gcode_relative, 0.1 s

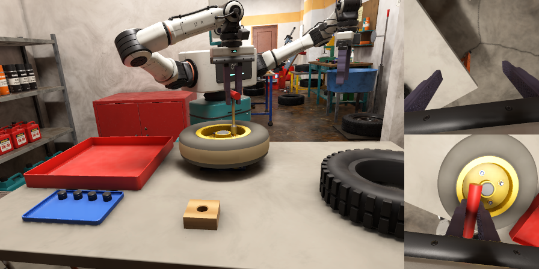R 352 -205 1050, 0 0 -100, -46 -89 0, 21. L 470 249 1078, 0 0 -100, -34 94 0, 128. Base. Camera 973 -776 1197, -78 55 -29, 59 80 -6

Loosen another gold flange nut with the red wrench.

T1 G91 G1 X0.0 Y0.0 Z0.0 A0.1 B0.0 C-12.6 S0.0
